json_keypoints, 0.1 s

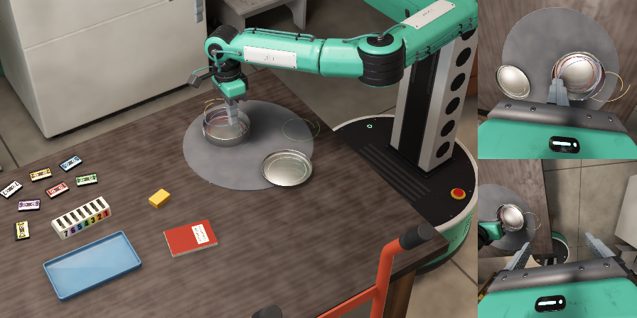R 639 -227 257, 0 0 -100, 0 -100 0, 110. L 677 19 71, 4 20 -98, -23 -95 -21, 0. Camera 1527 1211 1393, -42 -57 -71, -80 60 -2
{"right": {"points": [639.0, -227.5, 377.1, 638.8, -162.5, 257.1, 638.7, -292.5, 257.0]}, "left": {"points": [671.7, -5.3, 188.3, 674.4, 9.3, 68.8, 679.0, 28.4, 72.9]}}

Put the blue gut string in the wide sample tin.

{"right": {"points": [639.2, -227.5, 376.8, 639.0, -162.5, 256.8, 639.0, -292.5, 256.8]}, "left": {"points": [673.3, -6.0, 165.5, 675.1, 9.3, 46.1, 679.5, 28.4, 50.3]}}
